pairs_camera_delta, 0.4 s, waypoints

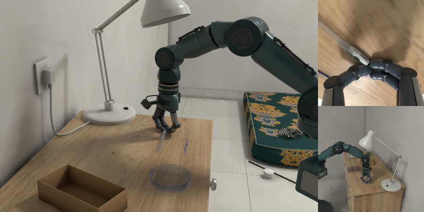R 22 77 1120, -4 94 34, -63 -29 73, 0, tips 0 -7 108, 10 5 109, -10 4 108. Camera 450, 2 -94 -34

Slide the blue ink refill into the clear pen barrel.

position x=+0 y=+0 z=+0 grip=+9 thumb thumb_x=+0 thumb_y=-5 thumb_z=+0 index index_x=+0 index_y=+7 index_z=+0 middle middle_x=+0 middle_y=+8 middle_z=+0
